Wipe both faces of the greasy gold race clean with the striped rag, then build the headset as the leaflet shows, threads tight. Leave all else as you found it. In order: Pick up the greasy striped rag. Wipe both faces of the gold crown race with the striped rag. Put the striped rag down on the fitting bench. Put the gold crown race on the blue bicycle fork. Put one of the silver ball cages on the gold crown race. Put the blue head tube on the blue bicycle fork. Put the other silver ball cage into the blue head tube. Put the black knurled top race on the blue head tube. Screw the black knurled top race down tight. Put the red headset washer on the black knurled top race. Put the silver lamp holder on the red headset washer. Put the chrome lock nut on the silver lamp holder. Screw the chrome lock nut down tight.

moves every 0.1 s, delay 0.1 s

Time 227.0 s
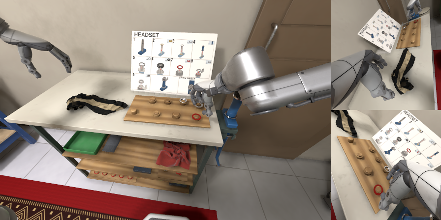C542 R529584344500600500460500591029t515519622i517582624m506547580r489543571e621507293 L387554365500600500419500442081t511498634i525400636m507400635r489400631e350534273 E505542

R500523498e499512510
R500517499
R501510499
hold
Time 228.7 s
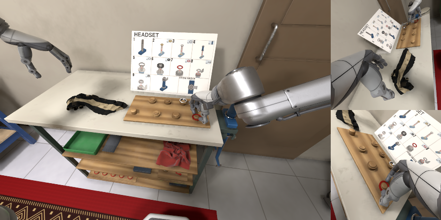C542 R529592344500600501459499591016t516527622i518572625m506547580r489543571e620512296 L387554365500600500419500442081t511498634i525400636m507400635r489400631e350534272 E505542

Rt501509497i502490495m500500496r500500497
Rt501510498r500500497
Rt501511497m500500497r500500497
Rt501511497i501490496m500500497r500500497
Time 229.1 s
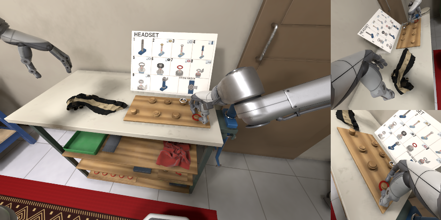C542 R529592344500600500459500591017t516527622i518572624m506547576r489543568e620512296 L387554365500600500419500442081t511498634i525400636m507400635r489400631e350534272 E505542

Rt501511497m500500497r500500497
Rt501511497m500500497r500501497
Rt501511497m500500497r500501497
hold
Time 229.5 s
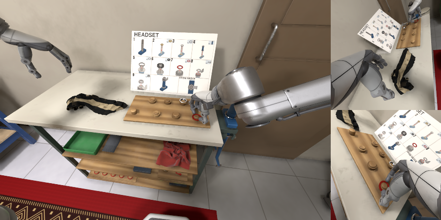C542 R529592344500600500459500591017t516527622i518572624m506547573r489544564e620512296 L387554365500600500419500442081t511498634i525400636m507400635r489400631e350534272 E505542

Rt501511497m501500497r500501497
hold
Rt501511497m500501497r500501498
hold
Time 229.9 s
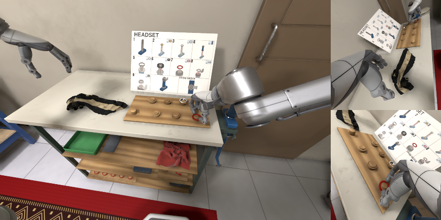C542 R529592344500600500459500591017t516527622i518572624m507548569r489546561e620512296 L387554365500600500419500442081t511498634i525400636m507400635r489400631e350534272 E505542

R501500500
hold
R501499499
R501498498
R500496499
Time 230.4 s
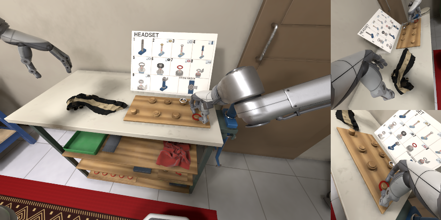C542 R529592344500600500459500591017t516527622i518572624m507548568r489546561e620511296 L387554365500600500419500442081t511498634i525400636m507400635r489400631e350534272 E505542

R500495499
R501489499500501500500
R503480499500503500500
R507466500500509498500
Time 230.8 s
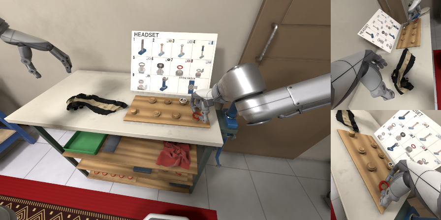C542 R529589344500600500460500592017t516527622i518572624m507548568r489546561e620509295 L387554365500600500419500442081t511498634i525400636m507400635r489400631e350534272 E505542

R512453501499519495500e486459482
R518443502499527493500e479451478
R522437502500532492500e475450477
R531442502500533491500e479459477
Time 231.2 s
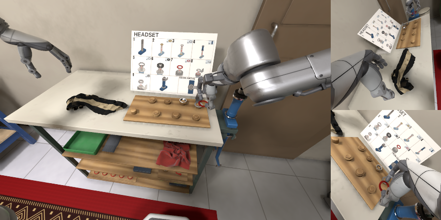C542 R534572345505600499482502598017t516527622i518572624m507548568r489546561e616495288 L387554365500600500419500442081t511498634i525400636m507400635r489400631e350534272 E505542

R542452504500532492500e487472479
R551468506499528493500e499486482
R556483506499522494500e508497486
R550494505500516494500e511503489
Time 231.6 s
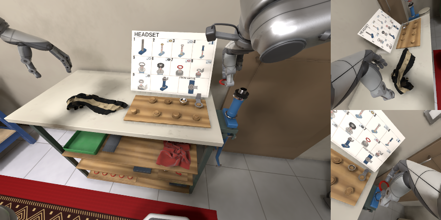C542 R550552347513599495525502597017t516527622i518572624m507548568r489546561e613484278 L387554365500600500419500442081t511498634i525400636m507400635r489400631e350534273 E505542

R540499504500511496500e509505493
R525500502500507497500
hold
R503501499
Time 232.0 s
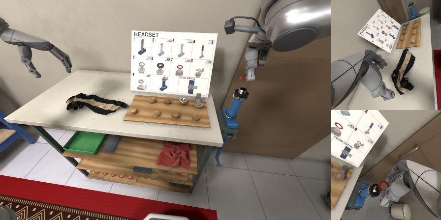C542 R566550349516598492542501591017t516527622i518572624m507548568r489546561e617485274 L387554365500600500419500442081t511498634i525400636m507400635r489400631e350534273 E505542

hold
hold
R501510499
R501520499
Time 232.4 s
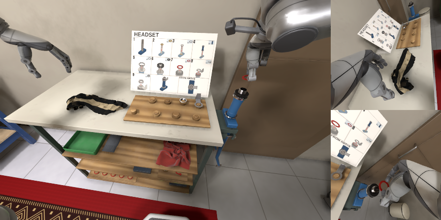C542 R566550349517598492542500591017t516527622i518572624m507548568r489546561e617485274 L387554365500600500419500442081t511498634i525400636m507400635r489400631e350534273 E505542

R501524500
R501522500
R501517499
R501512498
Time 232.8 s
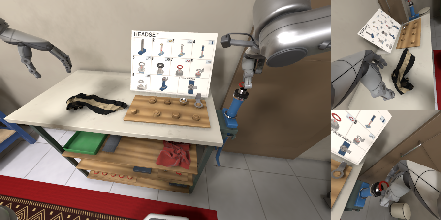C542 R566558349517598492542500591017t516527622i518572624m507548568r489546561e618488277 L387554365500600500419500442081t511498634i525400636m507400635r489400631e350534273 E505542

R501507498
R502505498
R504502498502500503500
R505501497503500506500
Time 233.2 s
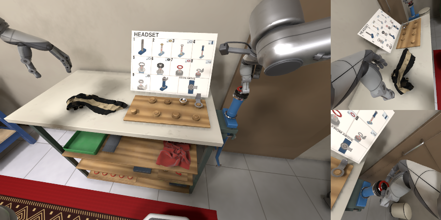C542 R567561349517598492542500591017t516527622i518572624m507548568r489546561e619490278 L387554365500600500419500442081t511498634i525400636m507400635r489400631e350534273 E505542

R505501497505500509500
R504502497505499511500
R502502497504494510500e518511482
R501501497503490507500
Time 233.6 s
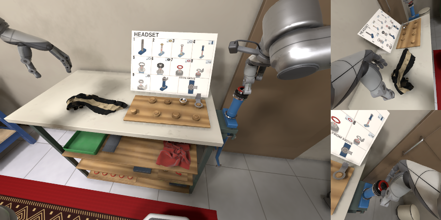C542 R567562349506600497542500591017t516527622i518572624m507548568r489546561e625493273 L387554365500600500419500442081t511498634i525400636m507400635r489400631e350534273 E505542

R500501498502492503500
R499501499
R499501500500505501500
R500500501500512501500
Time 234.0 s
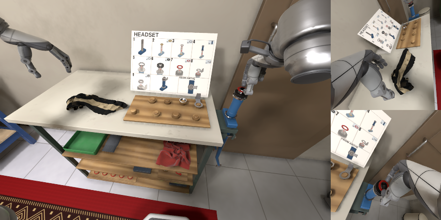C542 R567562348501600500533500594016t516528622i518572624m507548568r489546561e629496269 L387554365500600500419500442081t511498634i525400636m507400635r489400631e350534273 E505542

R501500501500515500500
R501500501500514499500
R502501500500509500500
R502501500500503500500
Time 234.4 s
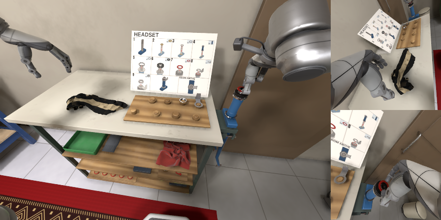C542 R567562349500600500549500587017t516527622i518571624m507548568r489546561e625494273 L387554365500600500419500442081t511498634i525400636m507400635r489400631e350534273 E505542

R502501499500495500500
R501501498500490500500
R501501498500492500500
R500501499500496500500
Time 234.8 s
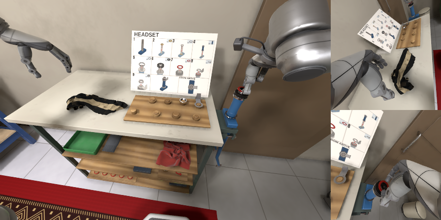C542 R567562349500600500546500589017t516527622i518571624m507548568r489546561e627495272 L387554365500600500419500442081t511498634i525400636m507400635r489400631e350534273 E505542

R499501499
hold
hold
R502502498504500507500
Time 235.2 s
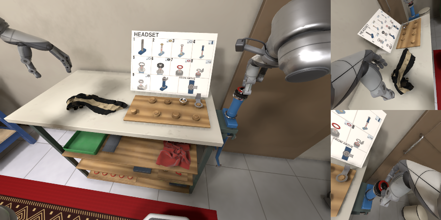C542 R567562349500600500542500591017t516527622i518571624m507548568r489546561e627495271 L387554365500600500419500442081t511498634i525400636m507400635r489400631e350534273 E505542

R503504498506500512500
R503505498504500508500
R501505499499500499500e496496504
R498505500497500493500e486489513
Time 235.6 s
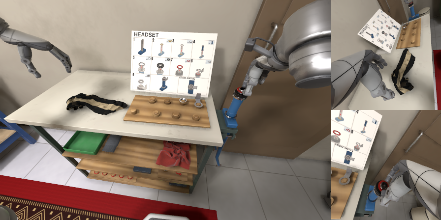C542 R567563349490599504542500591017t516527622i518571624m507548568r489546561e631498268 L387554365500600500419500442081t511498634i525400636m507400635r489400631e350534273 E505542

R497504500496500491500
R499503500497500494500
hold
hold
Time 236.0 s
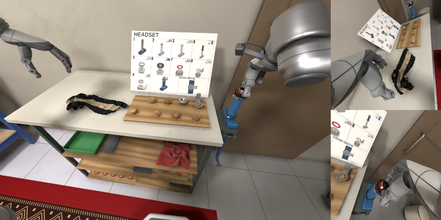C542 R567564349500600500542500591017t516527622i518571624m507548568r489546561e627495272 L387554365500600500419500442081t511498634i525400636m507400635r489400631e350534273 E505542

R500501499
Rt501508498i501493498r500501500
Rt500503499i500498499r500501500
Rt500499500i500501500r500499500
Rr500499500
Rt500498500i500501500
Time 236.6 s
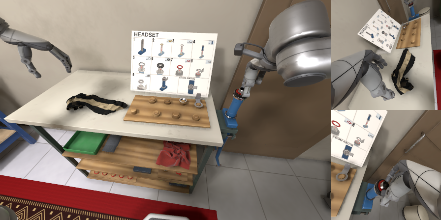C542 R567564349500600500542500591017t516527622i518572624m507548568r489546561e627495272 L387554365500600500419500442081t511498634i525400636m507400635r489400631e350534273 E505542

Rt500498500i500502500
Rt499496500i499504500
Rt499493500i499508500m500499504r500499503
Ri499508500m500499507r500499506
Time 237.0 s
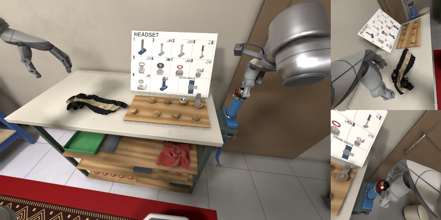C542 R567564349500600500542500591022t515524622i517575623m507548568r489545561e627495272 L387554365500600500419500442081t511498634i525400636m507400635r489400631e350534273 E505542

Rt499497500m500498508r500498507
Rm500500507r500499506
Rm500500505r500499505
hold
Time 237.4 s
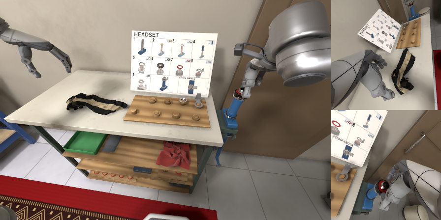C542 R567564349500600500542500591029t515520622i516582624m507547578r489543569e627495272 L387554365500600500419500442081t511498634i525400636m507400635r489400631e350534273 E505542

Rm500500502r500500502
R501500499
R501499499
R500496499
R500489499
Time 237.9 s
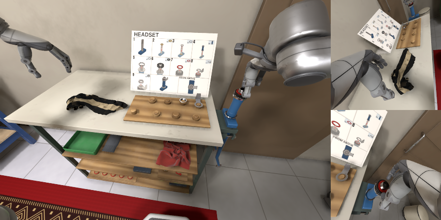C542 R567564349500600500542500591029t515520622i516582624m507547580r489543571e627495272 L387554365500600500419500442081t511498634i525400636m507400635r489400631e350534273 E505542

R500480499
R501471499
R501466499
R501469499
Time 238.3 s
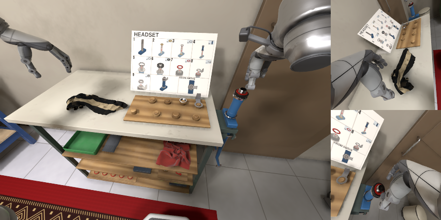C542 R567555349500600500542500591029t515520622i516582624m507547580r489543571e627493270 L387554365500600500419500442081t511498634i525400636m507400635r489400631e350534273 E505542

R501478499
R501489499
hold
hold
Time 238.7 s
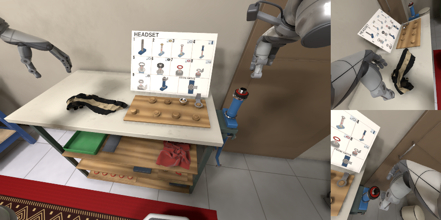C542 R567547349500600500542500591029t515520622i516582624m507547580r489543571e626491267 L387554365500600500419500442081t511498634i525400636m507400635r489400631e350534273 E505542

hold
Rt500499501i500501501
Rt499495506i499508507
Rt497485511i499519511
Rt495476510i500525509
R500500499t496478505i501521503
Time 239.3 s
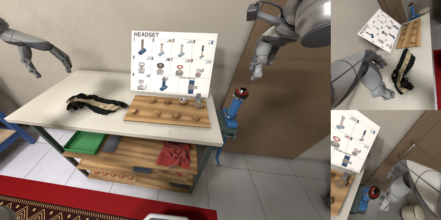C542 R567547349500600500542500591046t512510631i515597633m507547580r489543571e626491267 L387554365500600500419500442081t511498634i525400636m507400635r489400631e350534273 E505542

Re497496499
Rt499494499
Rt499497499
hold
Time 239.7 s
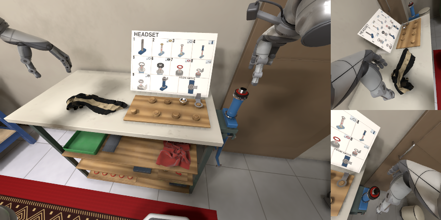C542 R567546349500600500542500591072t509491633i516613634m507547580r489543571e625490267 L387554365500600500419500442081t511498634i525400636m507400635r489400631e350534273 E505542

hold
Rt500499500
Rt501504501i500494501
R499501500t501508501i500490501
R496502503500499500500t502511501i500488501
R493502506500497500500t502511500i500490500
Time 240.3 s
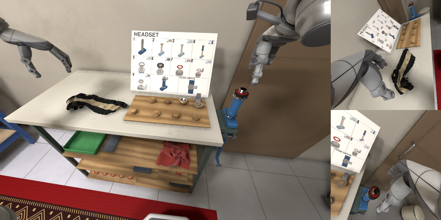C542 R566546349500600500542500591063t510496634i516604635m507547580r489543571e625489268 L387554365500600500419500442081t511498634i525400636m507400635r489400631e350534273 E505542

R492502507501497500500t502511500i500490500
R490502508501497500500t502510500i500490500
R488502509500496500500t502510500i500489500
R485502512500495500500t502511500i500489500
